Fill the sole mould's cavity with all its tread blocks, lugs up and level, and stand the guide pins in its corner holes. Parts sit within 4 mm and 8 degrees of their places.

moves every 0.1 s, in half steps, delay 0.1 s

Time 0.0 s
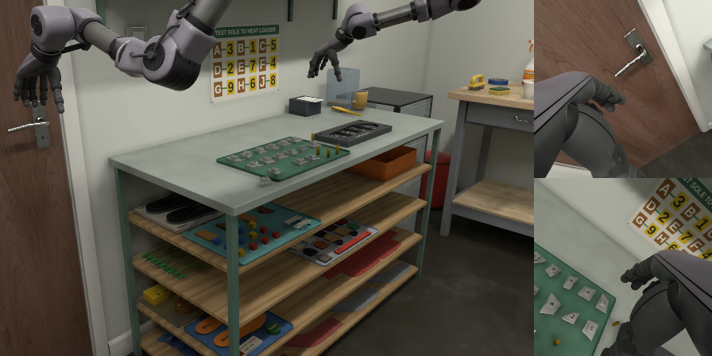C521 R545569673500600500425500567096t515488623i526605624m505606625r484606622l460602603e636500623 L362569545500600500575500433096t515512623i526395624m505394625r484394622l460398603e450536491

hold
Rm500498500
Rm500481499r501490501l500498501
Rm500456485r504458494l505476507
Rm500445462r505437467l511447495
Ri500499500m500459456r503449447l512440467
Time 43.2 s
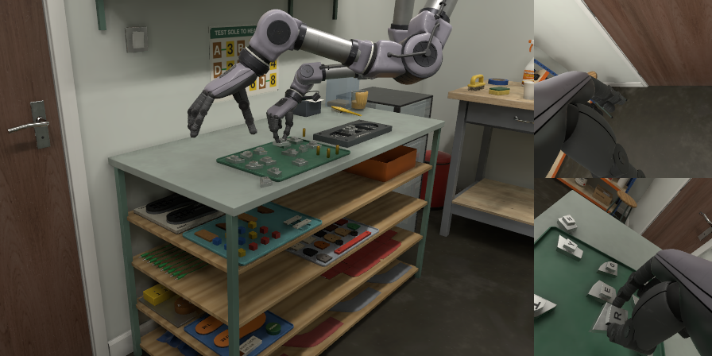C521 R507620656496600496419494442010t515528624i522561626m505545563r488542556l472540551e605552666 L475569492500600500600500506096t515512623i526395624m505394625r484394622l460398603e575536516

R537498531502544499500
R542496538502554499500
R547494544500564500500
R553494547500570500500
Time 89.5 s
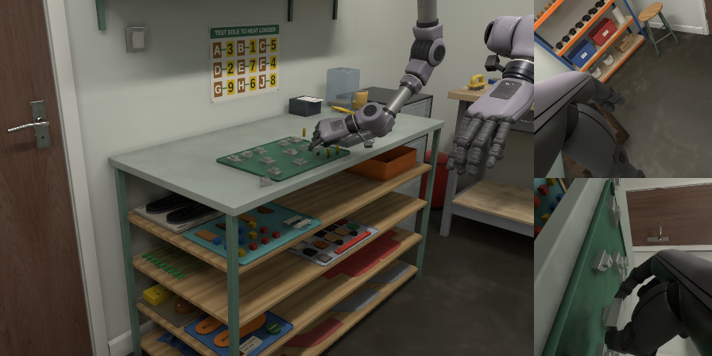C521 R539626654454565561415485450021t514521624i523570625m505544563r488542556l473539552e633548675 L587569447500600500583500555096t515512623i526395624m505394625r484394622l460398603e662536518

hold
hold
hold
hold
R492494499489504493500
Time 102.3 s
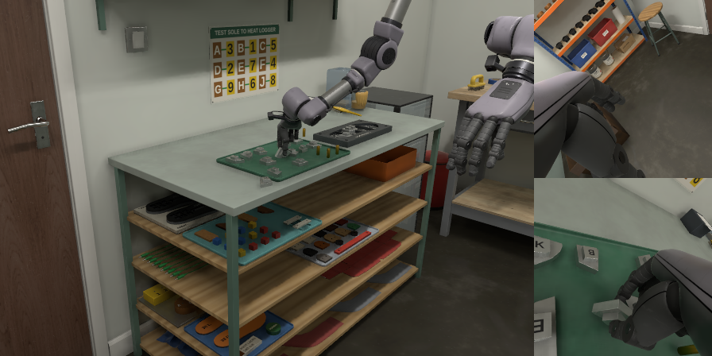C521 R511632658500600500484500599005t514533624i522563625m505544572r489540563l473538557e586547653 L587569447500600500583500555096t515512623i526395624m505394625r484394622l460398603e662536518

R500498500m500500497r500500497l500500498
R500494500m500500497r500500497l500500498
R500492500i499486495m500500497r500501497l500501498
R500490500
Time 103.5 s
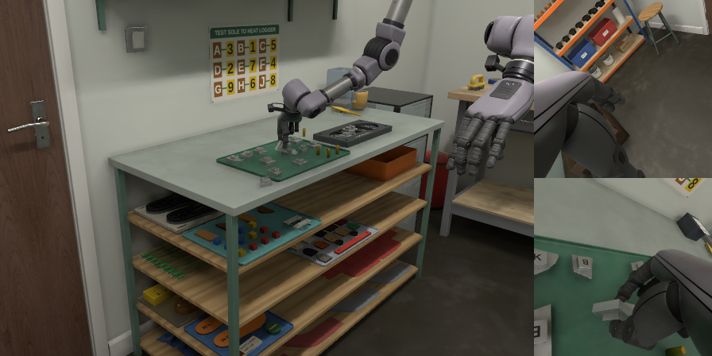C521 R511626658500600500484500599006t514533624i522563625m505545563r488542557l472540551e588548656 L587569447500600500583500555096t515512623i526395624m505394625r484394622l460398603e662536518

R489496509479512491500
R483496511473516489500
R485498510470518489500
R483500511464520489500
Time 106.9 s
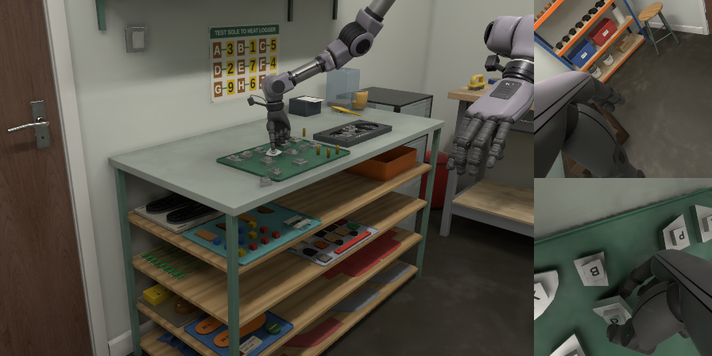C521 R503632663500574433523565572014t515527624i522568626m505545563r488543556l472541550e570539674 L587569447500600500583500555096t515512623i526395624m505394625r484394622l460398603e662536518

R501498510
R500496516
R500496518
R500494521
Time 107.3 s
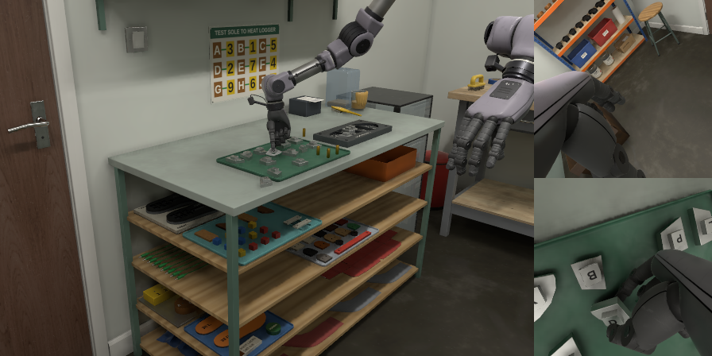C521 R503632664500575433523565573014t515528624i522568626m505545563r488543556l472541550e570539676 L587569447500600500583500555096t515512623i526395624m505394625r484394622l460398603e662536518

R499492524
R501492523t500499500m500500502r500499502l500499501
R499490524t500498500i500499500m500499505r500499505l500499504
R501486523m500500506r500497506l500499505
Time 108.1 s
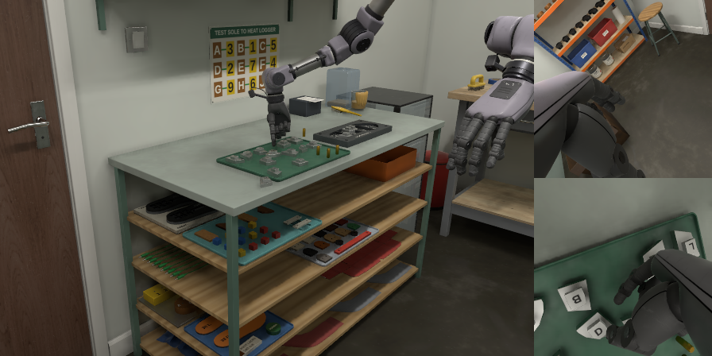C521 R503626673500575433523565573015t515526624i522567626m505544571r489540564l473539556e573537685 L587569447500600500583500555096t515512623i526395624m505394625r484394622l460398603e662536518

hold
hold
hold
hold
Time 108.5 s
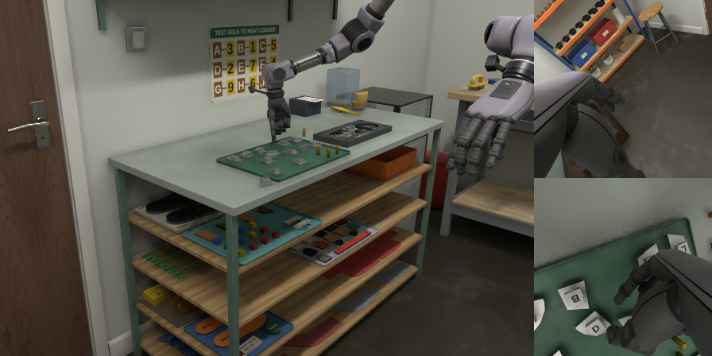C521 R503624674500575433523565573015t515526624i522567626m505543574r489540566l473538559e574537688 L587569447500600500583500555096t515512623i526395624m505394625r484394622l460398603e662536518

hold
R500498497504496502500
R499496496508488501500i500499500
R498492491514482501500
R495490488518476500500
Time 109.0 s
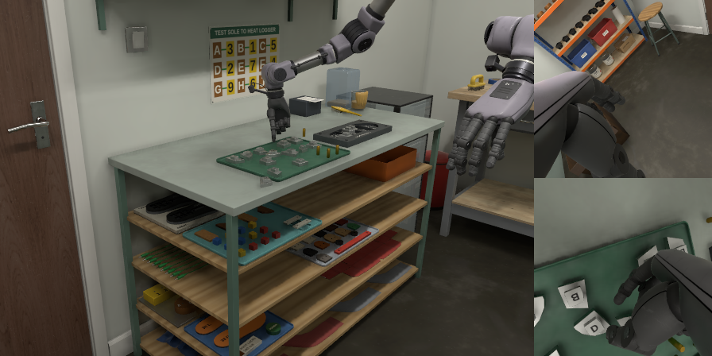C521 R503623674503577436518562576014t515526624i522567626m505543574r489540566l473538559e574537687 L587569447500600500583500555096t515512623i526395624m505394625r484394622l460398603e662536518

R497490487523470502500
R499490483525466505500
R499490483526466506500
R499492483526466506500
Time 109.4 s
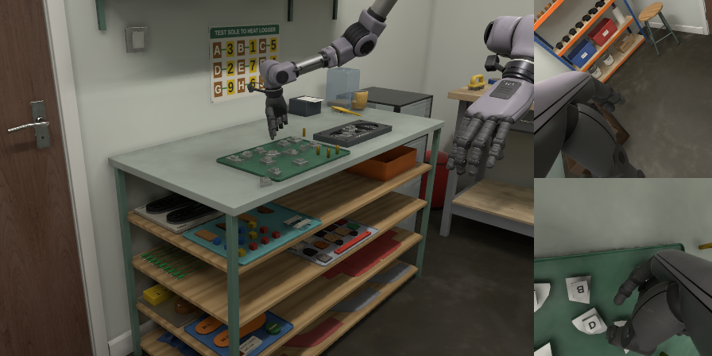C521 R503621671513586452499549587014t515526624i522566626m505543574r489540566l473538559e575539681 L587569447500600500583500555096t515512623i526395624m505394625r484394622l460398603e662536518

R497494481525464511500
R500496482523464512500
R503500485524464513500
R501500483523466515500
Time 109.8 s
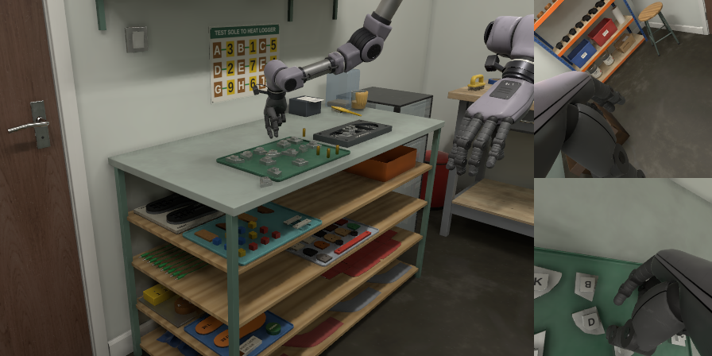C521 R503620669517594471474532591014t515526624i522566626m505543574r489540566l473538559e579543675 L587569447500600500583500555096t515512623i526395624m505394625r484394622l460398603e662536518

R500500482523464517500
R501502483521464519500
R503502485518466519500
R504506486516468518500
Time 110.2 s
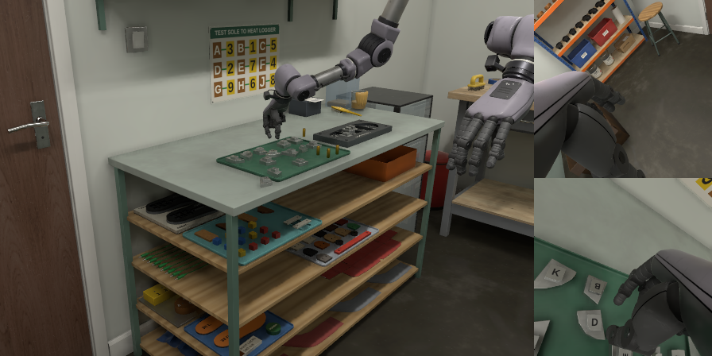C521 R502620666510599490449513585014t515526624i522566626m505543574r489540566l473538559e586547671 L587569447500600500583500555096t515512623i526395624m505394625r484394622l460398603e662536518

R504508489513472518500
R502510490511476517500
R501512492509480513500
R502516493506482510500
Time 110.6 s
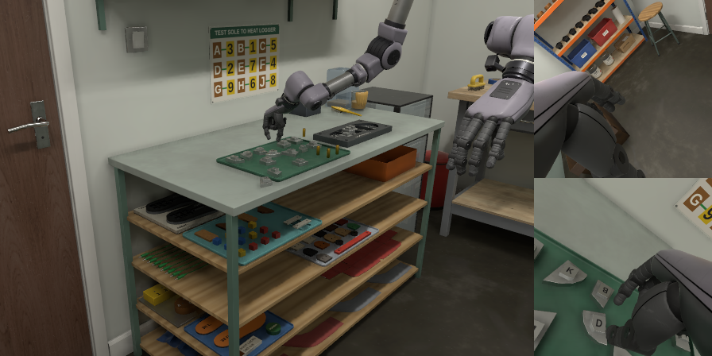C521 R502622664499600501432499573014t515526624i522566626m505543574r489540566l473538559e594549670 L587569447500600500583500555096t515512623i526395624m505394625r484394622l460398603e662536518

R502520496504490507500
R502522499
R502516499
hold
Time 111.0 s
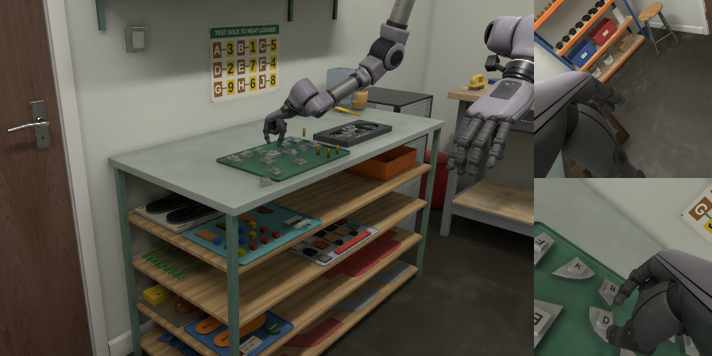C521 R502626663495600503428494569014t515526624i522566626m505543574r489540566l473538559e596549669 L587569447500600500583500555096t515512623i526395624m505394625r484394622l460398603e662536518

hold
hold
hold
R498512501
R497524503
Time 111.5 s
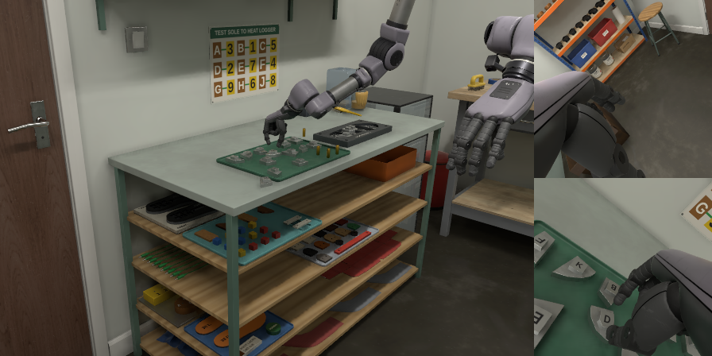C521 R503626663495600503428494569014t515526624i522566626m505543574r489540566l473538559e596549668 L587569447500600500583500555096t515512623i526395624m505394625r484394622l460398603e662536518

R498526501
R500522500
R500520500
R500518500
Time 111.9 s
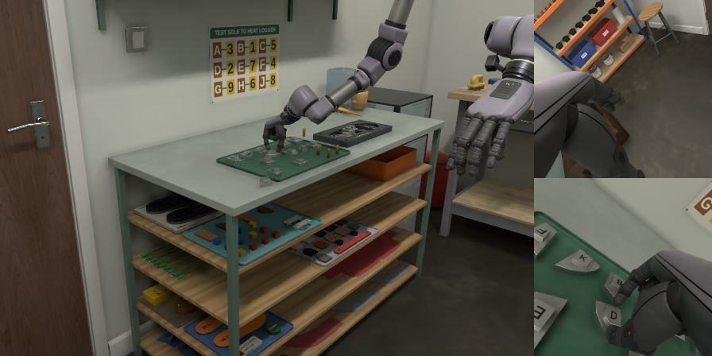C521 R502631664495600503428494569014t515526624i522566626m505543574r489540566l473538559e594549666 L587569447500600500583500555096t515512623i526395624m505394625r484394622l460398603e662536518

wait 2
Rt500501500
Rt500499500i500499500
Ri499495500
hold
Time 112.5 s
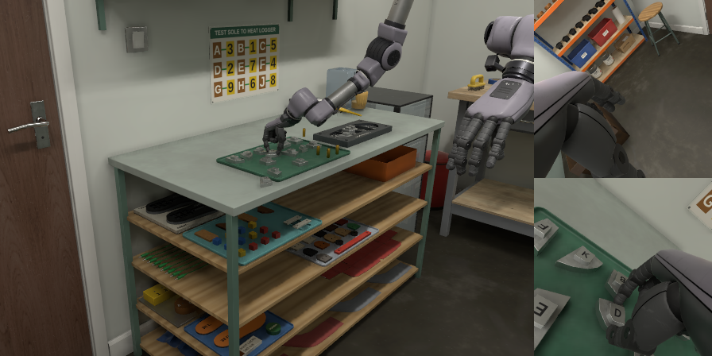C521 R502633664495600503428494569014t515526624i522566626m505543574r489540566l473538559e593549665 L587569447500600500583500555096t515512623i526395624m505394625r484394622l460398603e662536518

Rt500501500i500499500
Rt501506499i500496498m500500499r500500499
Rt501510498i499492497m500500497r500500497l500500497
Rt501510498
Rm500500497r500500497
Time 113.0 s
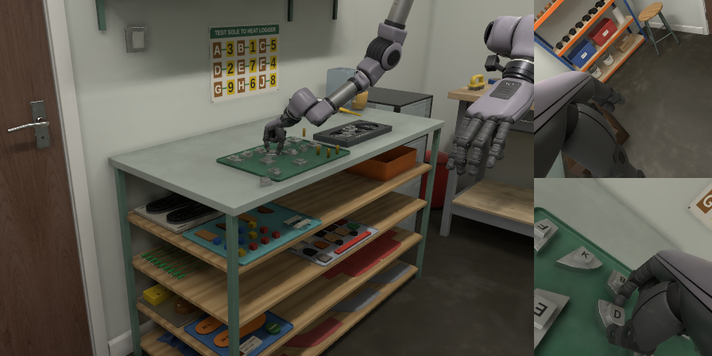C521 R502633664495600503428494569011t515528624i522564625m505543573r489540565l473538558e593549665 L587569447500600500583500555096t515512623i526395624m505394625r484394622l460398603e662536518

R500500500m500500497r500500497l500500498
R501498502m500500497l500500498
R501496502m500500497r500500497l500500498
R500492500
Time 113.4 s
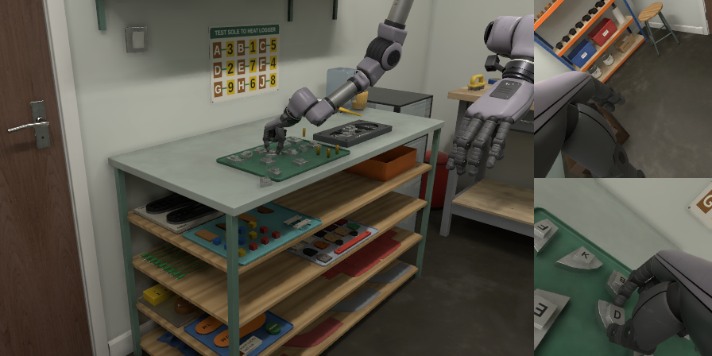C521 R502633664495600503428494569011t515528624i522564625m505543569r489540561l473538555e593549666 L587569447500600500583500555096t515512623i526395624m505394625r484394622l460398603e662536518

R497484500m500500497r500501497l500501498
R499468498
R500456500m500500497r500501498l500501498
R500448500
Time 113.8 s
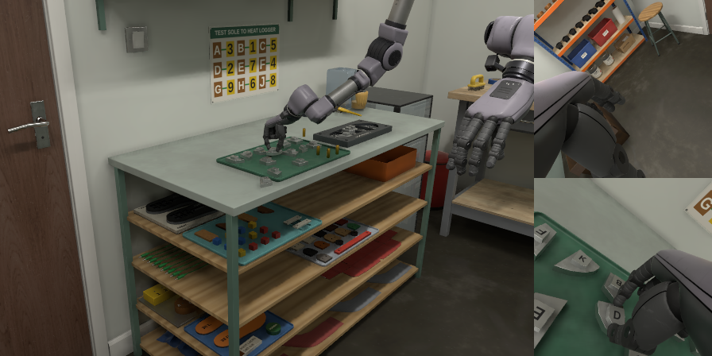C521 R502630664495600503428494569011t515528624i522564625m505544566r488541558l473539553e594549667 L587569447500600500583500555096t515512623i526395624m505394625r484394622l460398603e662536518

R500450500
R500468500m500501499r500501499l500501499
hold
hold
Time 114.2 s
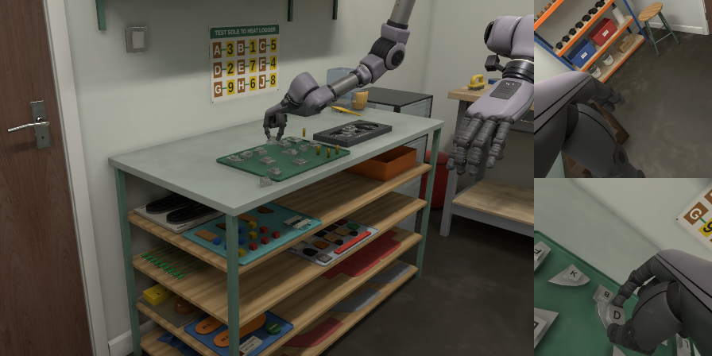C521 R502620664495600503428494569011t515528624i522564625m505544564r488542557l472539552e597549671 L587569447500600500583500555096t515512623i526395624m505394625r484394622l460398603e662536518

hold
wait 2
R499500498
hold
hold
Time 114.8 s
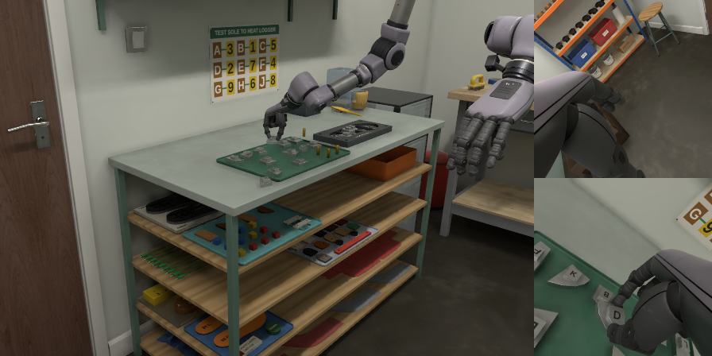C521 R502620664495600503428494569011t515528624i522564625m505544563r488542556l472540551e597549671 L587569447500600500583500555096t515512623i526395624m505394625r484394622l460398603e662536518

hold
R516496513
R535494528500502500500
R557492546500506500500
R568492555500508500500
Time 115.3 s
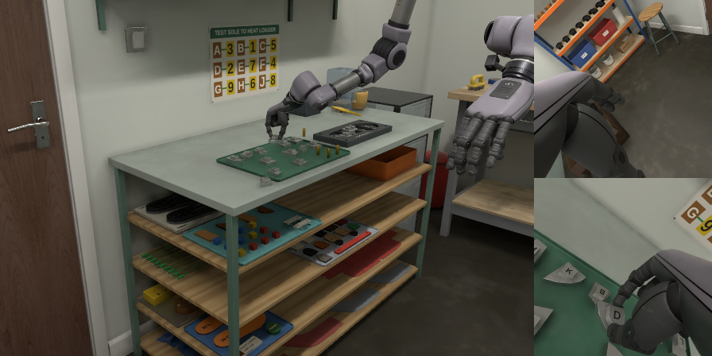C521 R505620666495600503428494570011t515528624i522564625m505544563r488542556l472540551e600549674 L587569447500600500583500555096t515512623i526395624m505394625r484394622l460398603e662536518

R580490563502508499500
R585492567502508499500
R591492570500508500500
R591496570499510498500
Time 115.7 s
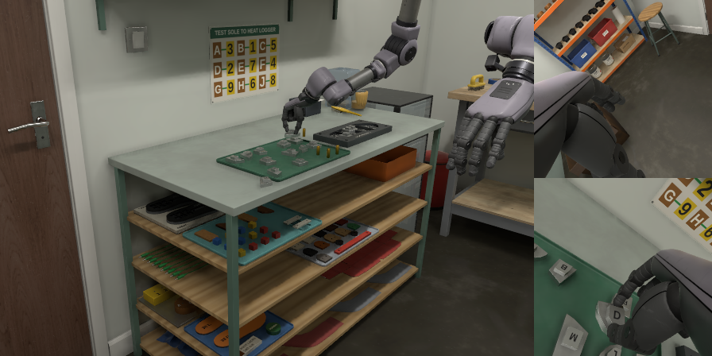C521 R521618679495600504432494573011t515528624i522564625m505544563r488542556l472540551e613547688 L587569447500600500583500555096t515512623i526395624m505394625r484394622l460398603e662536518

R589498571502510499500
R592500571502510499500
R591500570500508500500
R588500570500508500500
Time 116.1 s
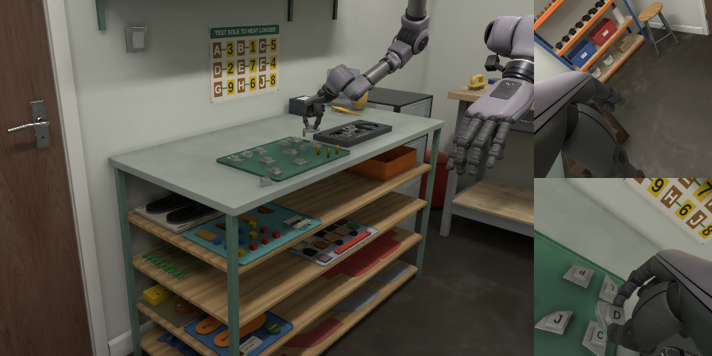C521 R540617693496600504438494578011t515528624i522564625m505544563r488542556l472540551e627538703 L587569447500600500583500555096t515512623i526395624m505394625r484394622l460398603e662536518

R587500568502508499500
R585502567500508497500
R576506559499508498500
R561514550500506500500
